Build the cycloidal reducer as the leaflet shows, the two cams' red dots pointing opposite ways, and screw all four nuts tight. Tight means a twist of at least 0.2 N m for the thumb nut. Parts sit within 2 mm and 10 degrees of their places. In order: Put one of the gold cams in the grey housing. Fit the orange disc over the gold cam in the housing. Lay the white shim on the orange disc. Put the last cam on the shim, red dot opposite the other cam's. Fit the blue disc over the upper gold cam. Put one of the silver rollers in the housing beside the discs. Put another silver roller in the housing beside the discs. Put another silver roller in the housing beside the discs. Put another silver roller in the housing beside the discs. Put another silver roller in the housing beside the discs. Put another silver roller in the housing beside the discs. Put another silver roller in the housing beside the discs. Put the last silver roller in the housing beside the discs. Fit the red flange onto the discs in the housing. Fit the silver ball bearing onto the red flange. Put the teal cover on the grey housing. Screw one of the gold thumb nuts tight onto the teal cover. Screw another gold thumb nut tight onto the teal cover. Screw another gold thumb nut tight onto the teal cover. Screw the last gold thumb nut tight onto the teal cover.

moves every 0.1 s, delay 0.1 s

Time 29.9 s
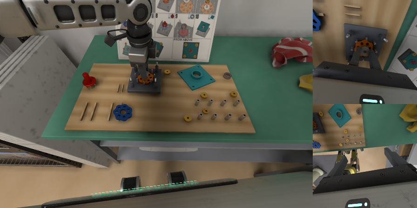C556 R578518308500600500599500512110e617488253 L489585339502600508514492599025e426521298 E494556

L500506500
L500506500
L500506501
L500506500
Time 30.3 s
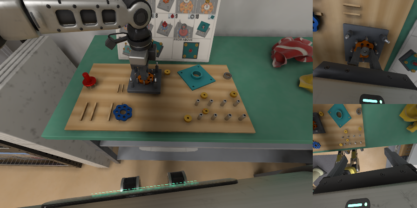C556 R578518308500600500599500512110e617488253 L489587339503600508514492599025e426522298 E494556

L500505500
hold
hold
L500502501
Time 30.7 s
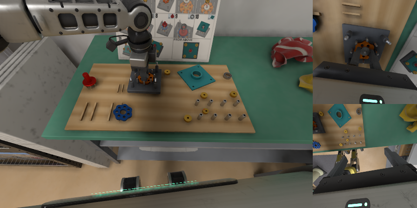C556 R578518308500600500599500512110e617488253 L489589339503600508514492599025e426523298 E494556

hold
hold
L500502500
hold
hold
L499502500
hold
L500502500
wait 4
L500497500
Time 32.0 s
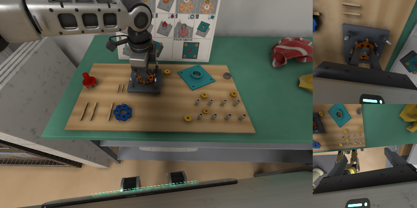C556 R578518308500600500599500512110e617488253 L489589339503600508514492599025e426523298 E494556

L500492500
L499488500499500500500
L498488500498500501500
L496492501496500502500
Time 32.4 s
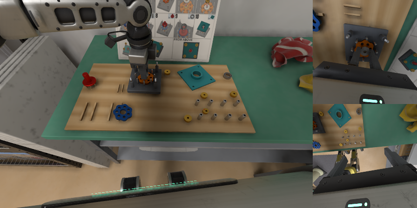C556 R578518308500600500599500512110e617488253 L489585339502600507514493599025e426522298 E494556

L496496501494500502500e508497502
L497499500495500502500e506497501
hold
hold
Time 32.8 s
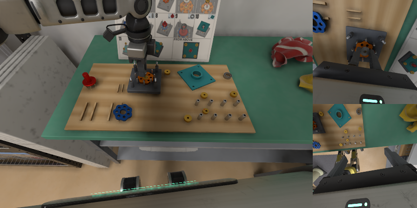C556 R578518308500600500599500512110e617488253 L487584339500600500514500599025e428520298 E494556

hold
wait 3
L502501500503500499500
L504503500505500498500
L504503499505500498500
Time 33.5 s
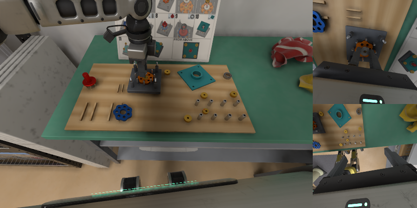C556 R578518308500600500599500512110e617488253 L488584339501600503514497599025e428520298 E494556

L504503499505500498500
L503503500
L501503500
L500505500
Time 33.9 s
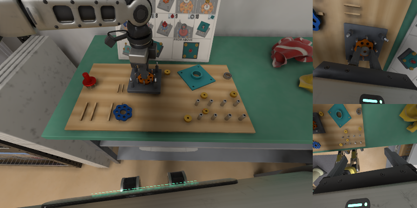C556 R578518308500600500599500512110e617488253 L489585339503600509514491599025e426520298 E494556

L499506500
L500506500
L500506500
L500508500
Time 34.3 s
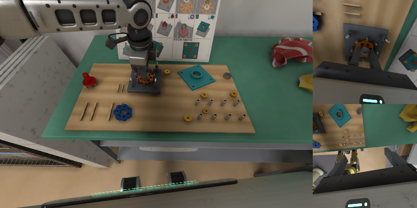C556 R578518308500600500599500512110e617488253 L489587339503600509514491599025e426521298 E494556

L500508500
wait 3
L500502501
hold
L500502500
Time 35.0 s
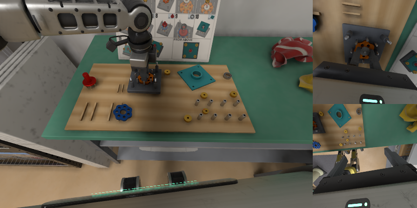C556 R578518308500600500599500512110e617488253 L489589339502600508514492599025e427522298 E494556

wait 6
L501503500
hold
L500503500
hold
hold
L500497500
L500492500
L499488500499500500500
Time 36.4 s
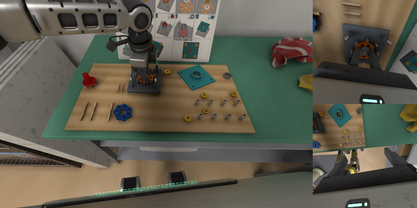C556 R578518308500600500599500512110e617488253 L489588339502600508514492599025e426522298 E494556

L498488500498500501500
L496492501495500502500
L496496501493500502500
L497499501
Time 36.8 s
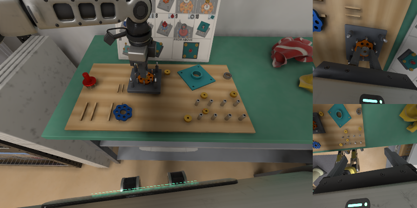C556 R578518308500600500599500512110e617488253 L488584339501600505514495599025e427520298 E494556

hold
hold
hold
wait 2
L501502500502500501500
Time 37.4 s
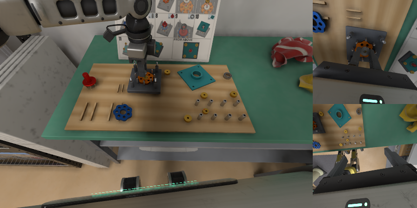C556 R578518308500600500599500512110e617488253 L487584339500600501514499599025e428521298 E494556

L503503499504500501500
L505503499504500500500
L504502499504500500500
L502503500e501497500
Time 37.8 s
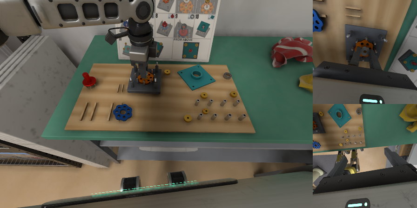C556 R578518308500600500599500512110e617488253 L489585339500600506514495599025e428521299 E494556

L501503500
L500505500
L500506500
L500507500
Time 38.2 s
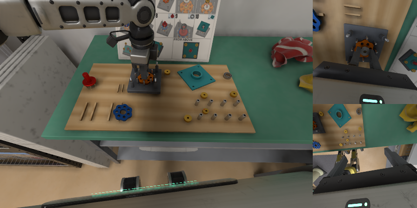C556 R578518308500600500599500512110e617488253 L489586339499600507514493599025e428520299 E494556

L500506500
L500506500
L500505500
hold
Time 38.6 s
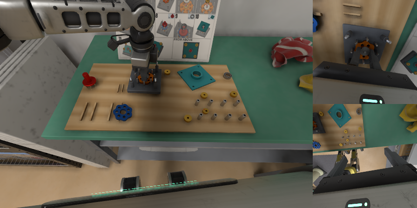C556 R578518308500600500599500512110e617488253 L489589339499600507514493599025e428522299 E494556

L500503500
hold
hold
hold
L500503501
L500503500
hold
hold
hold
hold
L499503500
L500503500
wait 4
L500498500
L500492500
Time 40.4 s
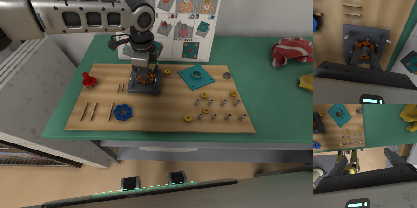C556 R578518308500600500599500512110e617488253 L489589339499600507514493599025e428522299 E494556

L499487500
L498487500498500500500
L496493500495500500500
L495497501494500499500
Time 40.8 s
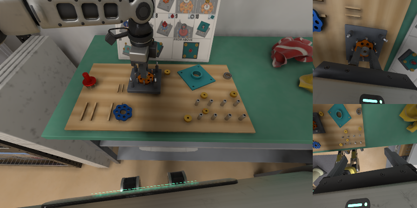C556 R578518308500600500599500512110e617488253 L488584339499600505514495599025e428520298 E494556

L497499501496500499500
hold
hold
hold
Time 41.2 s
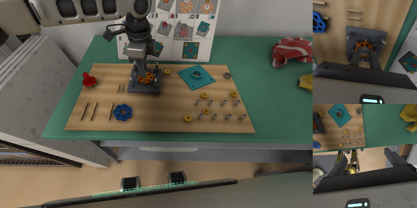C556 R578518308500600500599500512110e617488253 L487584339500600500514500599025e428521298 E494556

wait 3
L501502499502500500500
L503503499504500501500
L503503499505500501500
L503502500504500501500
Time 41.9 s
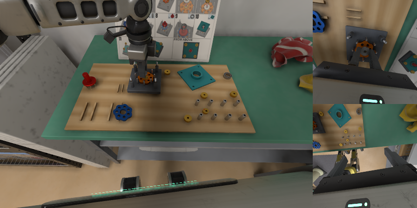C556 R578518308500600500599500512110e617488253 L488584339500600503514497599025e428520298 E494556

L502503500503500500500
L501503500
L500505500
L500506500
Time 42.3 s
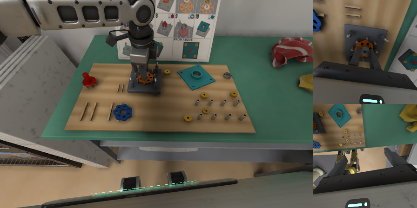C556 R578518308500600500599500512110e617488253 L489585339499600508514493599025e428520298 E494556

L500507500
L500507500
L500506500e501499500
L500505500
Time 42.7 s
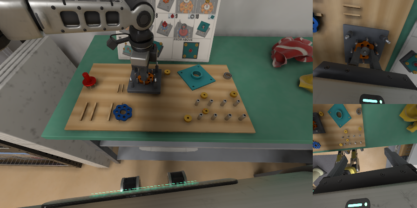C556 R578518308500600500599500512110e617488253 L489588339499600508514493599025e428522299 E494556

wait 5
L500504499
hold
L500504500
L499504500
hold
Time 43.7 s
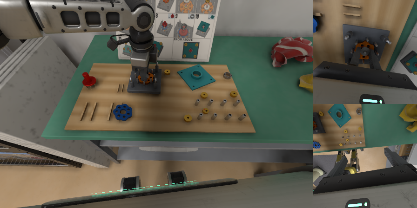C556 R578517308500600500599500512110e617488253 L489589339499600507514493599025e428521299 E494556

hold
L500504500
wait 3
L499498500
L499493500
L499488500499500500500
L498487500498500500500
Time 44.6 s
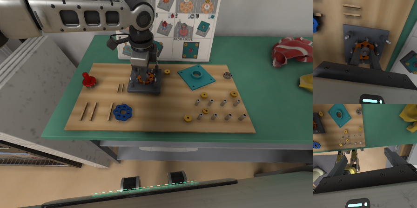C556 R576517311500600500599500511110e614487255 L486587343500600508515493599025e425520303 E494556

L497491501496500500500
L496496501494500499500
L497499500495500499500
hold
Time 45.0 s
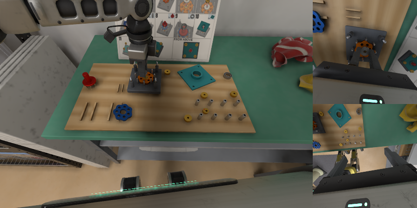C556 R578517308500600500599500512110e617487253 L488584339500600503514497599025e428520298 E494556

L500500500
hold
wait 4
L502501500502500500500
L503502499504500501500
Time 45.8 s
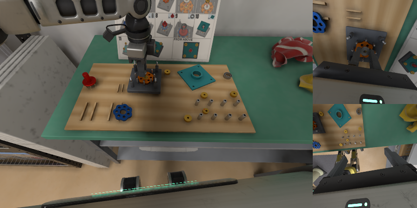C556 R578517308500600500599500512110e617488253 L487584339500600500514500599025e428520298 E494556

L504503499505500501500
L504503500505500501500
L502503500
L500503500
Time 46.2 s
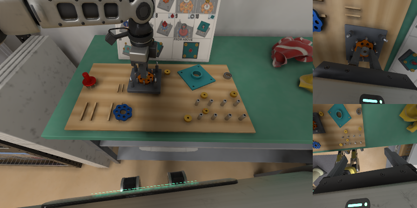C556 R578517308500600500599500512110e617488253 L489585339499600506514494599025e428520298 E494556

L500505500
L500506500
L500506500
L500506500
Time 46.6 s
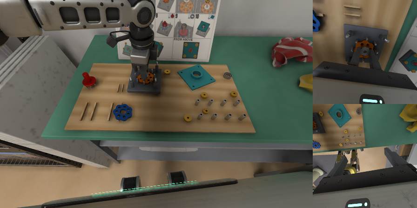C556 R578517308500600500599500512110e617488253 L489587339499600507514493599025e428521299 E494556

L500506500
L500505500
hold
hold
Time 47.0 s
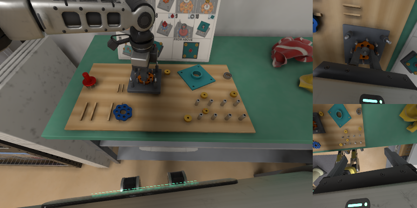C556 R578517308500600500599500512110e617488253 L489589339499600507514493599025e428522299 E494556

hold
L500503501
L500503500
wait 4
L499503500
L500503500
L501503500
hold
L500503500
hold
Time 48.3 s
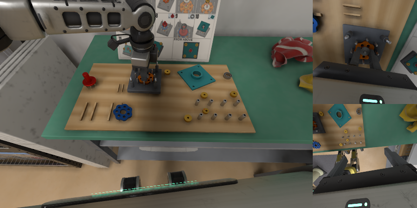C556 R578517308500600500599500512110e617488253 L489589339499600507514493599025e429522299 E494556

hold
L500497500
L500492500
L499488500499500500500e499492499
L498489500498500499500e499491499
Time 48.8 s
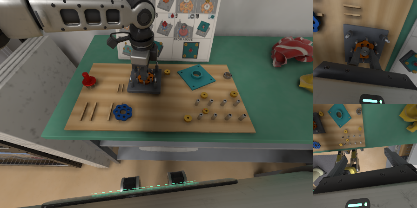C556 R576517311500600500599500511110e614487255 L487586343499600507515493599025e426521303 E494556

L496493501496500499500e500497500
L495496501494500499500
hold
L499500500
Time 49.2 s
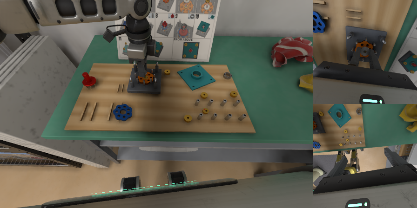C556 R578518308500600500599500512110e617488253 L487584339500600501514499599025e428520298 E494556

hold
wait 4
L502501500
L503502500
L504503500
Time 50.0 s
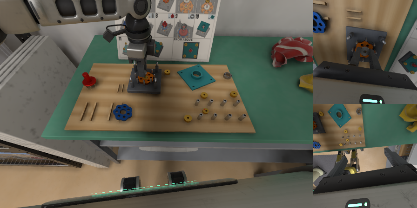C556 R578518308500600500599500512110e617488253 L487584339500600501514499599025e428520298 E494556

L504503499
L502503499
L501503500
L500505500
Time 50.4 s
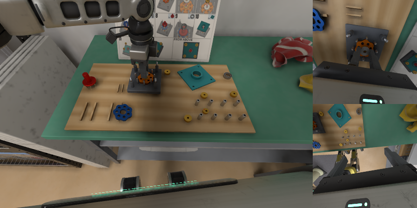C556 R578518308500600500599500512110e617488253 L489585339500600501514499599025e429521299 E494556

L500506500
L500506500
L500505501
L500505500
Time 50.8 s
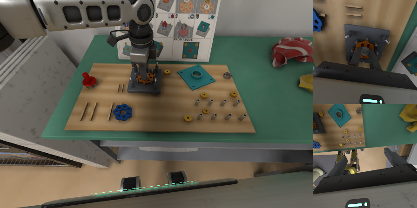C556 R578518308500600500599500512110e617488253 L489587339500600500514499599025e429522299 E494556

L500504500
L500503500
hold
hold
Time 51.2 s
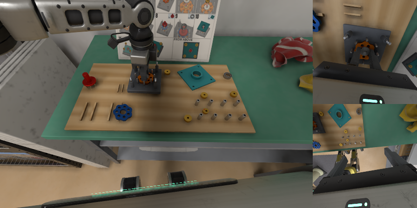C556 R578518308500600500599500512110e617488253 L489589339500600501514499599025e430523299 E494556

L500500500500500501515
L500500500500500501509
L500500500500500500500
hold
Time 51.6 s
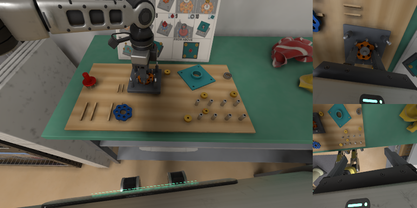C556 R578518308500600500599500512110e617488253 L489589339499600501514500599040e430523299 E494556

hold
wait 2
L500496499
L500491499
L499482499
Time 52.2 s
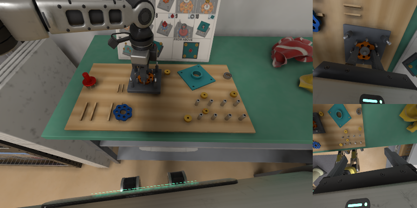C556 R578518308500600500599500512110e617488253 L489588339500600501514499599034e430522299 E494556

L496476498
L487472492
L477471486e475481491
L466473479e463481485
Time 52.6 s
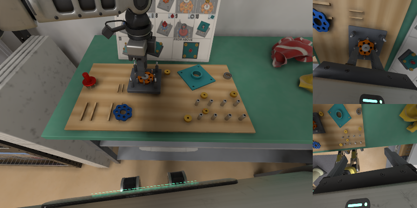C556 R578518308500600500599500512110e617488253 L486579337500600501514499599034e426518298 E494556

L459478474e454487479
L454486471499500500500e452492475
L453493471
L454499470
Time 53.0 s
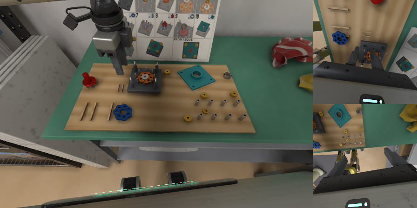C556 R578518308500600500599500512110e617488253 L470570327500600501514499599034e408512289 E494556

L454500470
L454500471
L454500471
L454501471
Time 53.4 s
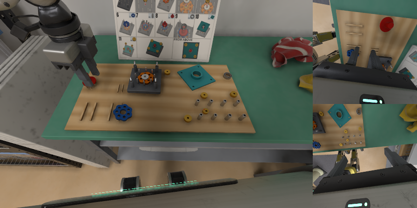C556 R578518308500600500599500512110e617488253 L451569314500600501514499599034e390513275 E494556

L454501471e469506452
L456501473
L461500475
L472500482
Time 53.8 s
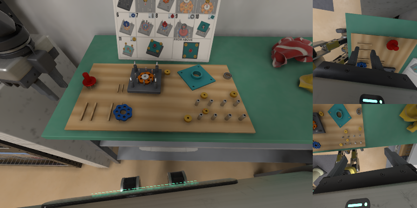C556 R578518308500600500599500512110e617488253 L432569302500600501514499599034e377516254 E494556

L483500489
L492500495
hold
hold
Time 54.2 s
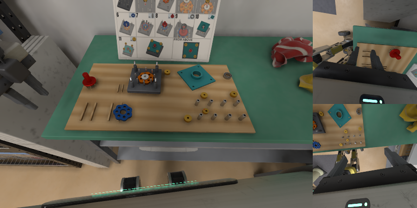C556 R578518308500600500599500512110e617488253 L423569296500600500514499599034e373519244 E494556

hold
hold
R501501500500501500500
R504503499500502501500
R507505499500503501500e504505495
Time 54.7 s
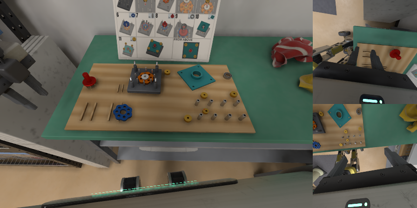C556 R578518308500600500599500511110e617488253 L423569296500600500514500599034e373519244 E494556

R510507499500505501500e505506493
R511509498501507502500e506509492
R512512498501507503500e508512491
R513515498500508503500e509514491 L500500500
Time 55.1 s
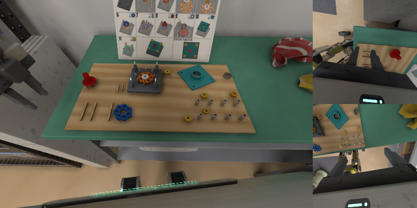C556 R582521308498600501600502504110e620491250 L423569296500600500514500599034e373519244 E494556

R513518498499509503500e509515491
R512520497499509504500e510520491
R510523497499508505500e510523492
R508526498499508505500e510525494
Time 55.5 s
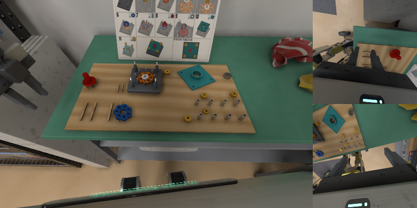C556 R587527307493600501600507493110e624498247 L423569296500600500514500599034e373519244 E494556

R504528500499508505500e509526497
R499530500498506506500e508528500
R494532501498505506500e507530502
R488532502498504505500e505530507
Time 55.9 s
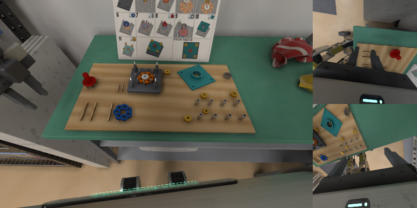C556 R589540306484599500597516481110e628509245 L423569296500600500514500599034e373519244 E494556

R482531503497502505500e504528510
R478530504497500505500e502526515
R474528505498498504500
R469525504499497502500e498524521
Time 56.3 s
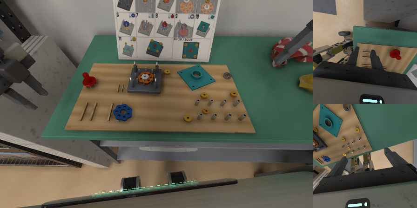C556 R583552307477597497595522476110e629522249 L423569296500600500514500599034e373519244 E494556

R466523503499496501500
R465520503499495501500e493523528
R465518502500494500500e493506526
R466514501501493498500e492496526
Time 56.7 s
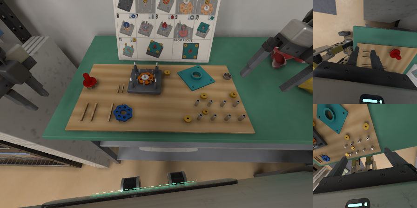C556 R570563309475597494595524481110e627533260 L423570296500600500514500599034e373520244 E494556

R467513498501492497500e490498527
R469512497501492496500e489499527
R473510496502493496500e489496524
R477508496503493495500e488493523
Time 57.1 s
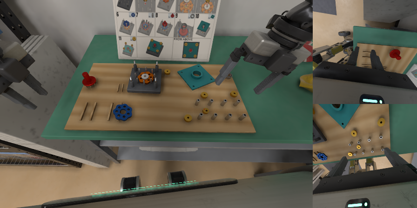C556 R554569308480598492598520493110e623532272 L423569296500600500514500599034e373519244 E494556

R481508496503493494500e488491522
R484507496503494494500e488489520
R487506496503495494500e490489517
R490505497503495495500e490489514 Le500499500
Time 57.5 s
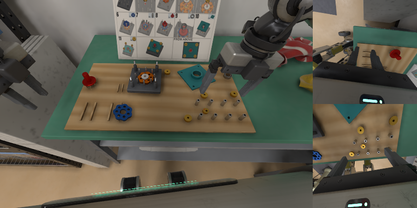C556 R546572307488599494599512502110e617528281 L423569296500600500514500599034e373519244 E494556

R493504497502496495500e493491511
R496503497502497496500e493492508
R497503498502497496500e494490507
R498502499502498497500
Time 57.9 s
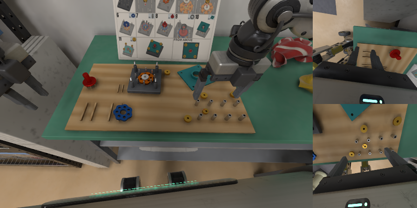C556 R542575305496600498600504509110e614524286 L423570296500600500514500599034e373520244 E494556

R498501499501499498500
hold
hold
R500506500500499500460
